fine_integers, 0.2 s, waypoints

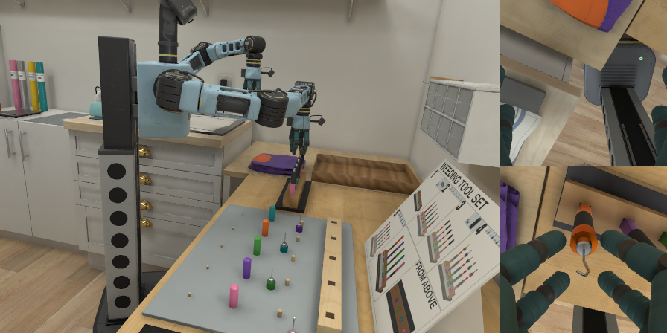R 533 -21 145, 0 0 -100, -11 -99 0, 24, tips 19 -20 131, 19 20 131, -19 19 131, -19 -19 131. L 393 225 299, 0 0 -100, 0 -100 0, 112, tips 19 66 131, 19 -66 131, -19 -66 131, -19 66 131. Base. Camera 66 -1250 466, 22 93 -29, 98 -21 6
53269,-2095,14497,31352,-1785,14,2444,1877,-2045,13067,1857,2019,13117,-1857,1929,13058,-1857,-1930,13051,39332,22547,29863,31400,3,-38,11170,1858,6610,13104,1857,-6608,13104,-1857,-6608,13104,-1857,6613,13102,0,0,0

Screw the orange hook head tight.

53467,-3170,14438,30434,7724,1,2466,1877,-2076,13064,1857,2038,13112,-1857,1912,13034,-1857,-1907,13008,39321,22520,29874,31401,3,-38,11170,1858,6611,13104,1857,-6608,13104,-1857,-6608,13104,-1857,6613,13102,-5,14,3
